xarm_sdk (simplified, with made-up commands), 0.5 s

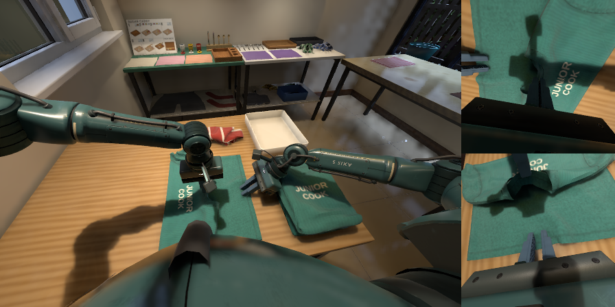R 398 -113 818, 0 68 -74, 100 0 0, 13. L 400 15 860, 0 0 -100, 1 100 0, 2. Base. Head -10 46. Camera 108 -14 1313, 68 -12 -72, -17 -99 0
right.set_servo_cartesian([397.6, -113.3, 817.5, 179.7, -42.6, 90.0])
right.set_gripper_position(104)
left.set_servo_cartesian([400.3, 14.8, 859.8, -180.0, -0.1, 179.4])
left.set_gripper_position(15)
base.move(0.0, 0.0, 0.0)
head.move(-9.9, 46.1)

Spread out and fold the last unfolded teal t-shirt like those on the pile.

right.set_servo_cartesian([396.8, -114.9, 811.9, 180.2, -41.9, 89.7])
left.set_servo_cartesian([400.7, 36.9, 898.4, -180.0, -0.1, 179.4])
left.set_gripper_position(2)
base.move(-0.1, 0.0, 0.0)
